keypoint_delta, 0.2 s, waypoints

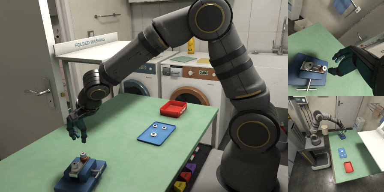R -223 370 620, 0 100 0, -77 0 63, 27, tips 12 20 105, 20 59 105, 5 59 105. Base. Camera 512, -2 36 93, 100 6 0

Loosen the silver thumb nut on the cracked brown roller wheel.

R499530500505501497498501503t500500500i500500500m500500500 B500500500
